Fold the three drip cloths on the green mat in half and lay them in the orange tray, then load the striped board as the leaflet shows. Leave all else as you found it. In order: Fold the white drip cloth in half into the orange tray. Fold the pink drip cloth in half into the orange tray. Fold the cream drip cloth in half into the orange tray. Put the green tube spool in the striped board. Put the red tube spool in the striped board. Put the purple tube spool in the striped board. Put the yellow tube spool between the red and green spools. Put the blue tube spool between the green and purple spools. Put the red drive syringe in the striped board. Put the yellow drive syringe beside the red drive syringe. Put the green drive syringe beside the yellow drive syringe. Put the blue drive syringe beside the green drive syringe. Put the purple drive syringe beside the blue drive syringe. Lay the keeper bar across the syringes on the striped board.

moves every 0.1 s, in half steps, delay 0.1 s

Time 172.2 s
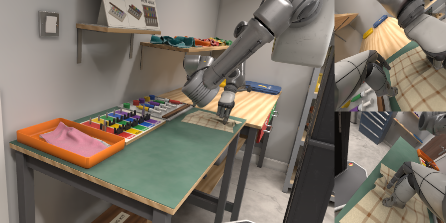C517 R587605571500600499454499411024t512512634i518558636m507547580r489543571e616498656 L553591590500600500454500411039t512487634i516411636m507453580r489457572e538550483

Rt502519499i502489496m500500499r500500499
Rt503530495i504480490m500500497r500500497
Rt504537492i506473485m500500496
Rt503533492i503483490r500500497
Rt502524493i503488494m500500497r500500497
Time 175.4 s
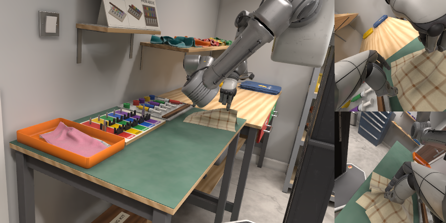C517 R587589572499600499454498411000t515530634i520542631m507549568r489547560e615484659 L553591590500600500454500411039t512487634i516411636m507453580r489457572e538550483

Rt503530489
Rt503529489
Rt503529489
Rt503530489 L502498498
Rt503530489 L508502501500502500500
Rt503530489 L514504504500504500500t500499500i500501500
Rt503529489 L517508506500504500500t500497500i500504500r500500499
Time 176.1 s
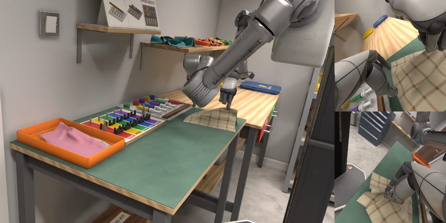C517 R587589572499600499454499411000t515531634i520542631m507549568r489547560e615483659 L553591590500600500454500411039t512487634i516411636m507453580r489457572e538550483

Rt503529489 L519510508500506500500t500501500i500501500
Rt503530489 L521516508500506500500t500499500i500501500
Rt503530489 L519518508502508500500t500498500i500504500
Rt503530489 L517520506502508500500t500502500i500501500r500500501
Rt503530489 L514522504t500499500i500502500
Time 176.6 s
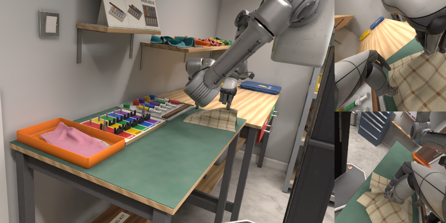C517 R587589572499600499454499411000t515531634i520542631m507549568r489547560e615483659 L558594593500600500449500414036t513486634i516414636m507453580r489457571e540550486

Rt503529489 L512524501t500501500i500501500
Rt503529489 L510526499t500495499i500506499m500500499r500500499
Rt503530489 L508524497t500499500i500501500m500500501r500500499
Rt503530489 L504522496t501497500i500499500m500500501
Rt503530489 L502518496m500500501
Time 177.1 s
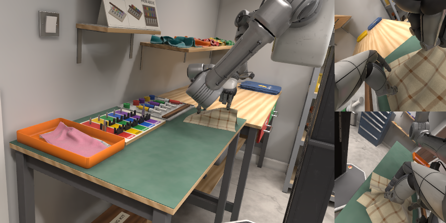C517 R587589572499600499454499411000t515530634i520542631m507549568r489547560e615483659 L561601594500600500447500415031t513483634i516419635m507453580r489456571e543552487

Rt503530489 L502512498r500500501
Rt503530489
Rt503530489
Rt503530489
Rt503530489
Rt503530489 Lt500498500i500503500
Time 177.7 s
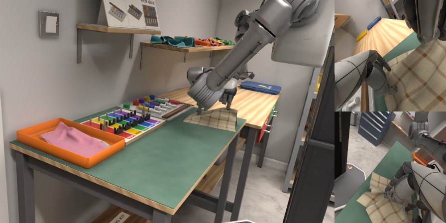C517 R587589572499600499454499411000t515531634i520542631m507549568r489547560e615483659 L561604594500600500447500415031t513482634i516417635m507453581r489457572e544552487

Rt503530489 Lt501496500i500505500
Rt503530489 Li500505500
Rt503530489 Lt501496500i500505500
Rt503530489 Li500505500
Rt503530489 Lt501497500i500505500
Rt503530489 Lt501497500i500505500
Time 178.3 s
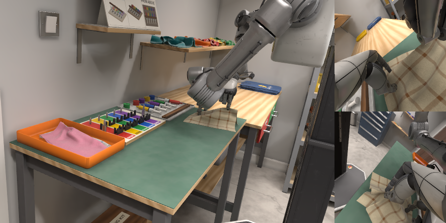C517 R587589572499600499454499411000t515531634i520542631m507549568r489547560e615483659 L561604594500600500447500415023t514477634i517423635m507453580r489457572e544552487

Rt503530489 Lt501496500i500505500
Rt503530489 Li500505500
Rt503530489 Lt501496500i500505500
Rt503530489 Li500505500
Rt503530489 Lt500496500i500506500
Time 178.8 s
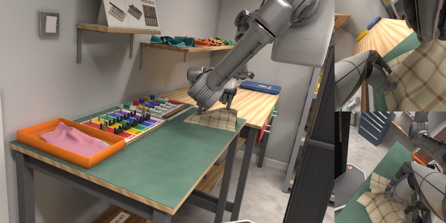C517 R587589572499600499454499411000t515531634i520542631m507549568r489547560e615483659 L561604594500600500447500415015t515473634i517431636m507453580r489457572e544552487

Rt503530489 Lt500496500i500506500
Rt503530489 Lt501496500i501506500
Rt503530489 Lt501496500i501506500
Rt503530489 Li501506500
Rt503530489 Lt501496500i501506499
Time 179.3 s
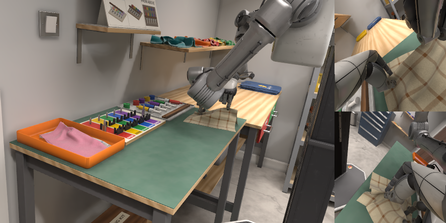C517 R587589572499600499454499411000t515531634i520542631m507549568r489547560e615483659 L561604594500600500447500415005t516467634i518439636m507453580r489457572e544552487

Rt503530489 Li501506499
Rt503530489 Lt501496500i501505498
Rt503529489 Lt500496500i500504499
Rt503530489 Lt501496500
Rt503530489 Lt501495500
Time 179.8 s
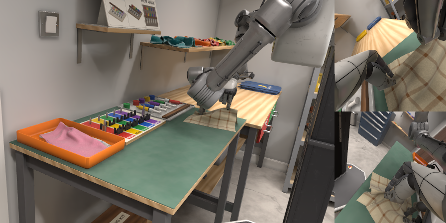C517 R587589572499600499454499411000t515530634i520542631m507549568r489547560e615483659 L561604594500600500447500415000t516463634i519446635m507453580r489457572e544552487

Rt503530489 Lt501494500
Rt503530489 Lt501493500
Rt503530489 Lt501494499
Rt503530489 Lt501488496i502511496m500500499r500500499
Rt503530489 Lt503478491i504521490m500500496r500500497
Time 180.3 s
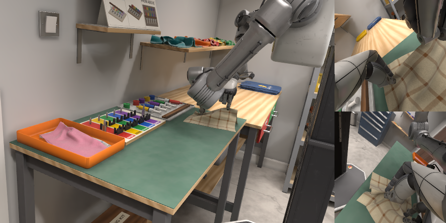C517 R587589572499600499454499411000t515531634i520542631m507549568r489547560e615483659 L561604594500600500447500415000t517461636i518445636m507453580r489457572e544552487

Rt503530489 Lt504468486i506530484
Rt503530489 Lt504469486m500500496r500500497
Rt503530489 Lt504469486m500500497r500500497
Rt503530489 Lt504469487m500500497r500500497
Rt503530489 Lt504469487m500500497r500500497
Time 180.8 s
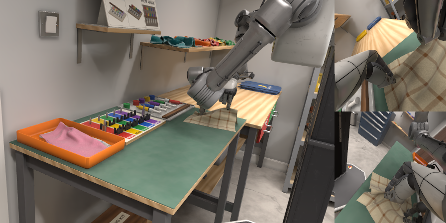C517 R587589572499600499454499411000t515531634i520542631m507549568r489547560e615483659 L561604594500600500447500415000t517460635i518446635m507453575r489456567e544552487

Rt503530489 Lt504469487m500500497r500500497
Rt503530489 Lt504469486m500500497r500499497
Rt503530489 Lt504469486m500500497r500499497
Rt503530489 Lt504469486m500500497
Rt503530489 Lt504469486m500499498r500499498
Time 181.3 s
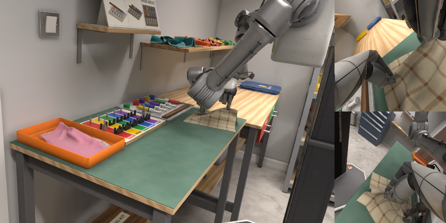C517 R587589572499600499454499411000t515531634i520542631m507549568r489547560e615483659 L561604594500600500447500415000t517460635i518446635m507453570r489455562e544552487

Rt503530489 L500494498t504469486m500499498
Rt503530489 L500488498t504469486m500499499r500499499
Rt503529489 L498482498500498500500t504469486r500499499
R500496496502498498500t503529489 L496478498500496500500t504469486
R500494496t503530489 L496474498500496500500t504469486
